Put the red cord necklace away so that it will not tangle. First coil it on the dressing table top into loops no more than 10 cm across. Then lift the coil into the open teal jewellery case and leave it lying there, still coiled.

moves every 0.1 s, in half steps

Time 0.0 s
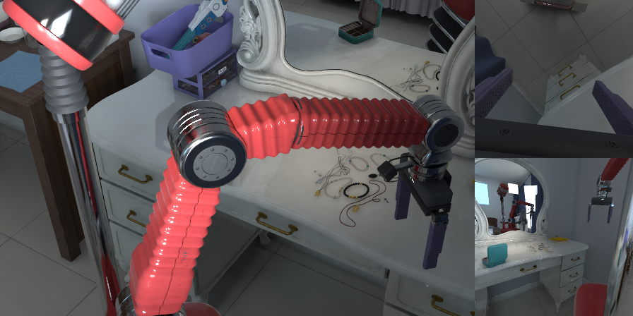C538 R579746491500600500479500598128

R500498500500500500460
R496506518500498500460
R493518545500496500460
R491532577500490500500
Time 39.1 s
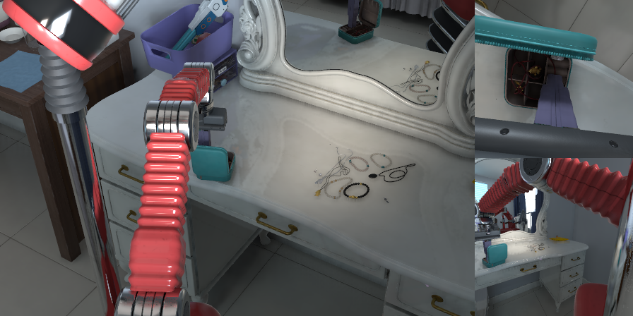C538 R466808637500600500401500516000

hold
hold
hold
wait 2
R500478500
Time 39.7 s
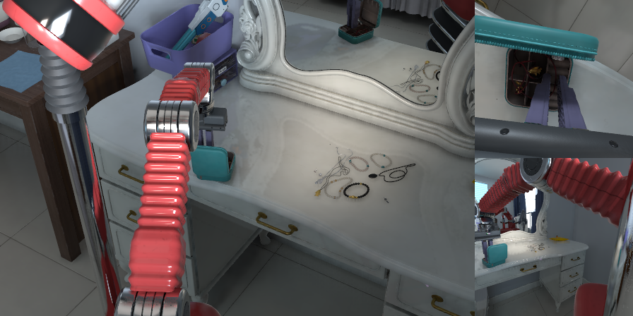C538 R467808637500600500401500516012

R500458500500500500540
R501432502502500499540
R501420504500500500540
R506406515500500500540
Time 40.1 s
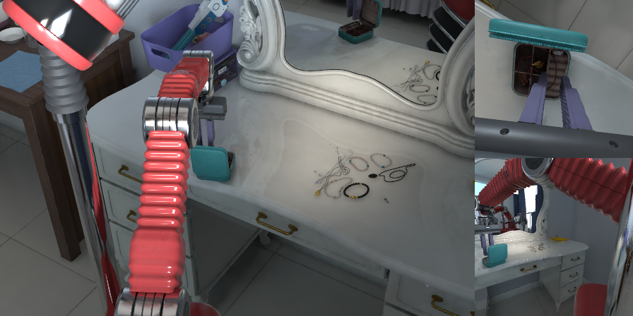C538 R467799637500600501401500516021

R512406524500500500535
R516414529
R516426531502500499500
R514444529504500499500
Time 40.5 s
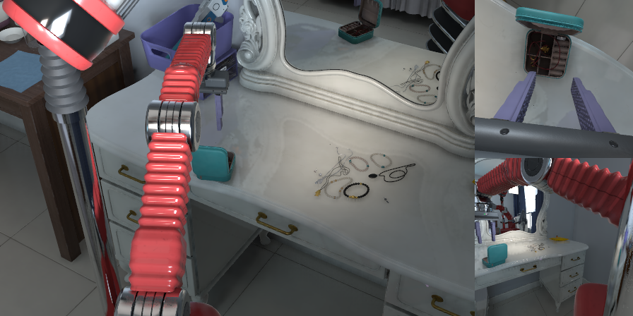C538 R470780643500600501401500516060

R512454524506500498500
R507474513
R503488505
hold
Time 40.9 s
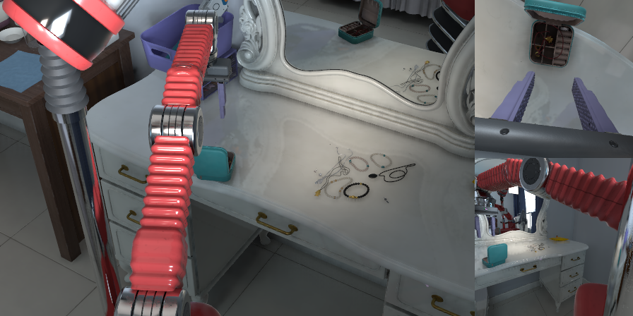C538 R471774646501600504401500516060

R500498500502500499500
hold
hold
hold
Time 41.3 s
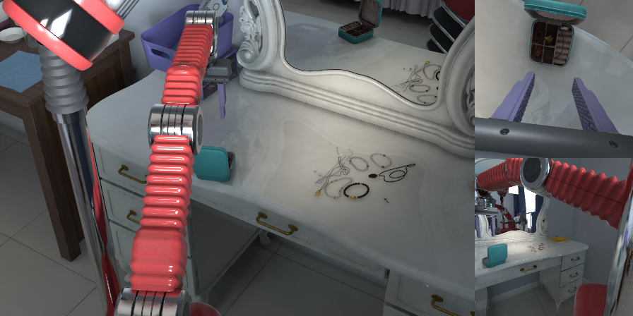C538 R471774646501600505401500516060

hold
hold
hold
hold
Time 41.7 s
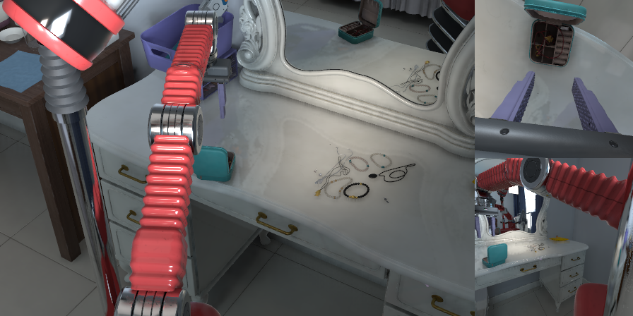C538 R471774646501600505401500516060

hold
hold
hold
hold
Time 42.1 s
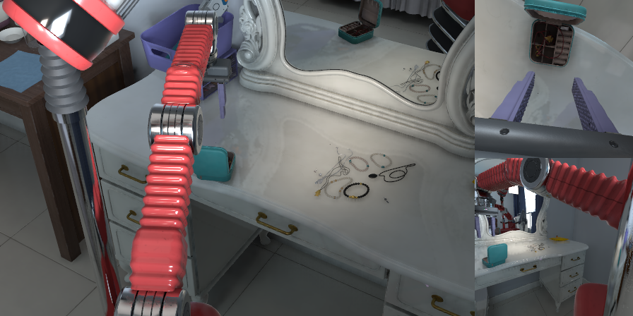C538 R471774646501600505401500516060

done
